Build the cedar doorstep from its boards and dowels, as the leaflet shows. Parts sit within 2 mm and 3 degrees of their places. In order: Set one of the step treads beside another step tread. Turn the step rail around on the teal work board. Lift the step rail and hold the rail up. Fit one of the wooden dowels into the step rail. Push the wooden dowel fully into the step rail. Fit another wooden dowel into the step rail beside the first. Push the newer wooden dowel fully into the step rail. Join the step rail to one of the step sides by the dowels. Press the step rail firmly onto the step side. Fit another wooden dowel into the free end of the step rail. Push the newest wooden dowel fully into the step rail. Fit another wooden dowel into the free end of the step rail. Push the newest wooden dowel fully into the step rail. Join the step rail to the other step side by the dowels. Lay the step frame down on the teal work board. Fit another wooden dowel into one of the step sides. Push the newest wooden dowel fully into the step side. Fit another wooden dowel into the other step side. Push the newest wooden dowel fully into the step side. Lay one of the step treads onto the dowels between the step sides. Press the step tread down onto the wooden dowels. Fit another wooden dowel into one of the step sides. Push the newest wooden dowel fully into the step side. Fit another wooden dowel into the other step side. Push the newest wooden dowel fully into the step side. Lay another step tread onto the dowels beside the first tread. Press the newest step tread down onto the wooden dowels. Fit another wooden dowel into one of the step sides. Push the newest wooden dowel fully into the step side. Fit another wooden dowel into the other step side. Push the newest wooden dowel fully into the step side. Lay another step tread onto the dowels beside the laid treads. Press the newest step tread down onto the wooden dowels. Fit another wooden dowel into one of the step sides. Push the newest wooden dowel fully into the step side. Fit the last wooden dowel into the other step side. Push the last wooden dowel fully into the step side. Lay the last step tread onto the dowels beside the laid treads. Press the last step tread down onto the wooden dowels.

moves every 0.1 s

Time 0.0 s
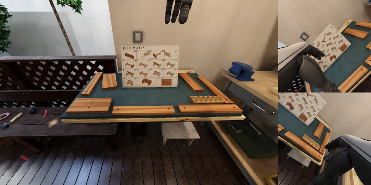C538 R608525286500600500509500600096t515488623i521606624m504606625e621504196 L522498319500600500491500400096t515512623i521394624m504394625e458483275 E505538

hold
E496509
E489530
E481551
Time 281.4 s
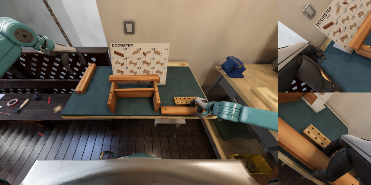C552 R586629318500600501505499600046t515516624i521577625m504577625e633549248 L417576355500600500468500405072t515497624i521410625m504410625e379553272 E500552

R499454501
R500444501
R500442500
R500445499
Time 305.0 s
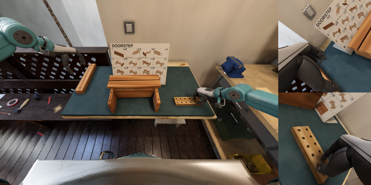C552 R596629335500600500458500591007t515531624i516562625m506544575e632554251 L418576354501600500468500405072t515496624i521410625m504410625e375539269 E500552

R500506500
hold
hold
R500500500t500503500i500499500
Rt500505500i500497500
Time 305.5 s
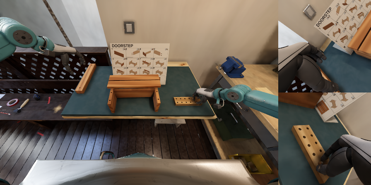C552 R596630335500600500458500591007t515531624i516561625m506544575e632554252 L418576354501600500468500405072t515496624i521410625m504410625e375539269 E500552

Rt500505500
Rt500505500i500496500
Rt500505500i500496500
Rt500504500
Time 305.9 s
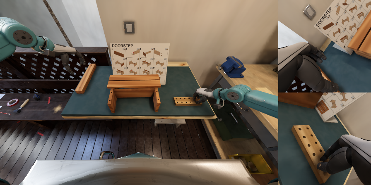C552 R596630335500600500458500591000t515537625i516558626m506544575e632554252 L418576354501600500468500405072t515496624i521410625m504410625e375539269 E500552

Rt500501500i500499500
Rt501505498i501495498m500500498
Rt501507497i501493497m500500497
Ri501494498m500500497
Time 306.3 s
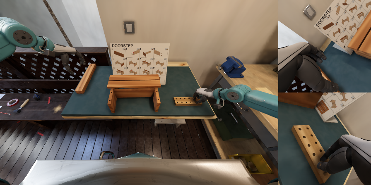C552 R596630335500600500458500591000t515538624i516557625m506544572e632554252 L418576354501600500468500405072t515496624i521410625m504410625e375539269 E500552

Rt501508498i501493498m500500497
Rm500500497
Rt501507498m500500497
hold
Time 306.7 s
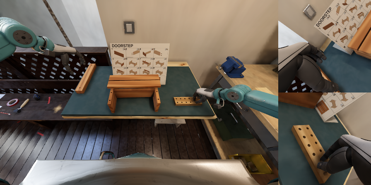C552 R596630335500600500458500591000t515538624i516557625m506544569e632554252 L418576354501600500468500405072t515496624i521410625m504410625e375539269 E500552

R500496500m500500497
R500492500
R500490500
R500491500m500500497
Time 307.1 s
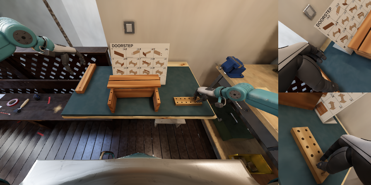C552 R596626335500600500458500591000t515538624i516557625m506544567e632552252 L418576354501600500468500405072t515496624i521410625m504410625e375539269 E500552

R500490500
R499487500
R496480500
R490474501
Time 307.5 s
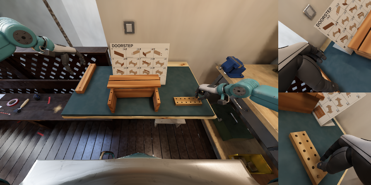C552 R595621335500600500458500591000t515538624i516557625m507544564e633550251 L418576354501600500468500405072t515496624i521410625m504410625e374539269 E500552

R478471501
R466470501
R457466502
R452463502
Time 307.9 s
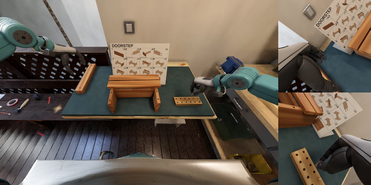C552 R580605336501600500458500591000t515538624i516557625m507544564e632550254 L418576354500600500468500405072t515496624i521410625m504410625e375539269 E500552

R449463502
R447467502e485504534
R444477502
R440487502
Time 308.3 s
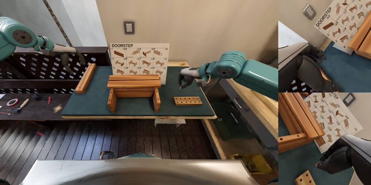C552 R556593337501600500458500591000t515538624i516557625m507544564e625552268 L418575354500600500468500405072t515496624i521410625m504410625e374539269 E500552

R438496502
R438501502
R438503502
R437503502e453509537
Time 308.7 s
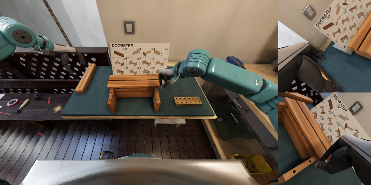C552 R529593338501600500458500591000t515538624i516557625m507544564e609558286 L418575354500600500468500405072t515496624i521410625m504410625e374539269 E500552

R437504502e450506533
R438504502e446505529
R438504502e445505524
R438503502e443502520
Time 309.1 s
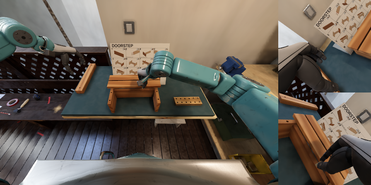C552 R502595339501600500458501591000t515538624i516557625m507544564e586561299 L418576354500600500468500405072t515496624i521410625m504410625e374539269 E500552

R437503502
R437503502500500501500
R439503502
R442504502e445494501
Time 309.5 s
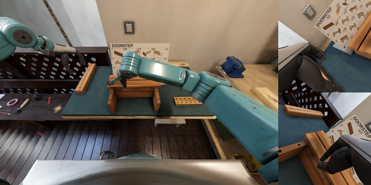C552 R476596340501600499458501591000t515538624i516557625m507544564e560561304 L418576354500600500468500405072t515496624i521410625m504410625e375539269 E500552

R451505501e455487500
R462506501e466483500
R476510501e479487500
R487512501e489495499
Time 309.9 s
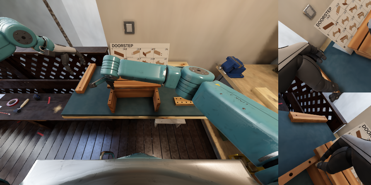C552 R462600340501600500458501591000t515538624i516557625m507544564e545555304 L418576354500600500468500405072t515496624i521410625m504410625e375539269 E500552

R495508501
hold
hold
hold
R497501499
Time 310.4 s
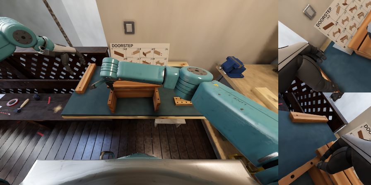C552 R461601340500600500458500591000t515538624i516557625m507544564e543555303 L418576354501600500468500405072t515496624i521410625m504410625e375539269 E500552

R493502497
R493503496
R494502497
R497502499
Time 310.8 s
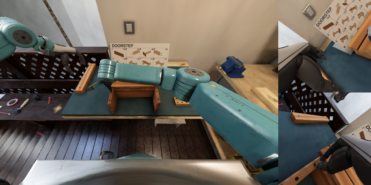C552 R458602339500600500458500591000t515538624i516557625m507544564e541555302 L418576354501600500468500405072t515496624i521410625m504410625e375539269 E500552

R499503500
R500504501
R500504502
hold
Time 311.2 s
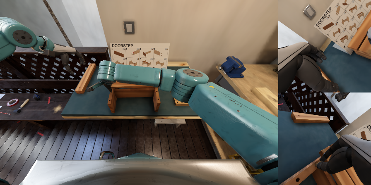C552 R458604339500600500458500591000t515538624i516557625m507544564e540556302 L418576354501600500468500405072t515496624i521410625m504410625e375539269 E500552

R500501500
hold
hold
hold
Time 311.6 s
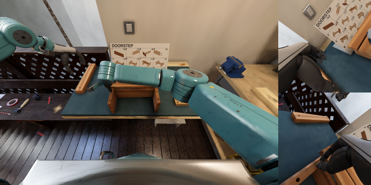C552 R458604339500600500458500591000t515538624i516556625m507544564e540556302 L418576354501600500468500405072t515496624i521410625m504410625e375539269 E500552

R501501500
hold
R501502499
Rt500505498i501495498
R500502499t500502500i500498500
R500502499t500499500i500500499
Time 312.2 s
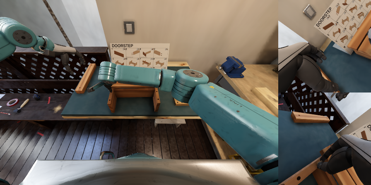C552 R458604339500600500458500591000t515538624i516557625m507544564e541556302 L418576354501600500468500405072t515496624i521410625m504410625e375539269 E500552

Rt500498500i500501500
Rt500497500i500501500
Rt500497500i500502500
Rt500496500i499503500
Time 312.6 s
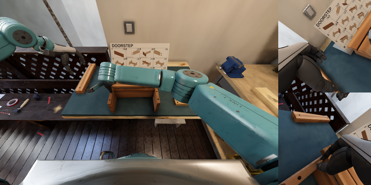C552 R458605339500600500458500591001t515536624i516559626m507544564e541557302 L418576354501600500468500405072t515496624i521410625m504410625e375539269 E500552

Ri499503499
hold
Rt500498500i500501500m500499504
Rm500500504
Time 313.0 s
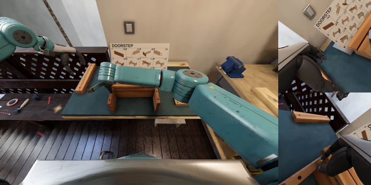C552 R458605339500600500458500591006t515533624i515562625m507544564e541557302 L418576354501600500468500405072t515496624i521410625m504410625e375539269 E500552

Rm500500504
Rm500500502
Rm500500502
R500498500m500500502
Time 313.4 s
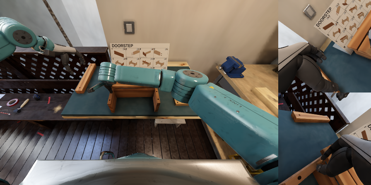C552 R458605339500600500458500591007t515532624i515563625m507543569e541557302 L418576354501600500468500405072t515496624i521410625m504410625e375539269 E500552

R501493499m500500502
R501488498m500500502
R503491493m500500502
R506497488m500500502
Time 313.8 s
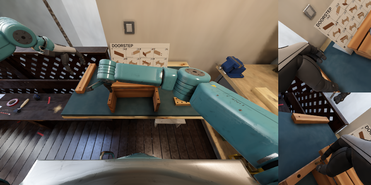C552 R459601337500600500458500591006t515532624i515562625m507543572e542555303 L418576354501600500468500405072t515496624i521410625m504410625e375539269 E500552

R505504490m499500502
R503509496m499500502
R501513498
R501516498i500496499m500500501
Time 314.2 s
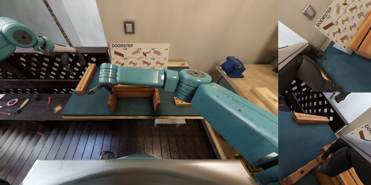C551 R459603335499600501458498591008t515532624i515566626m506543574e544557303 L418576354501600500468500405072t515496624i521410625m504410625e375539269 E500552

R501517498i500495499
R502519498i500494499
R502521498
R502524497
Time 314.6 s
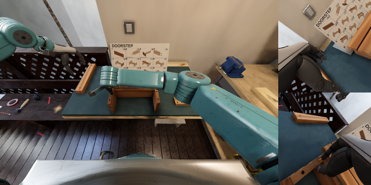C551 R459605336498600503458497591007t515532624i515564625m506543574e544558303 L418576354500600500468501405072t515496624i521410625m504410625e374539269 E500552

R502526496i500495500
R502527496i500495500
R502526496
hold
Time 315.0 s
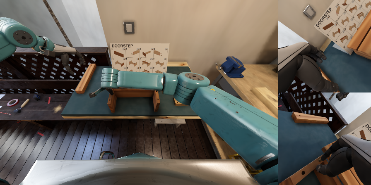C551 R459606337497600504458495591006t515532624i515562625m506543574e543560302 L418576354500600500468501405072t515496624i521410625m504410625e374539270 E500552

hold
R503515494i500497501e499500500
R503504494
R505492496
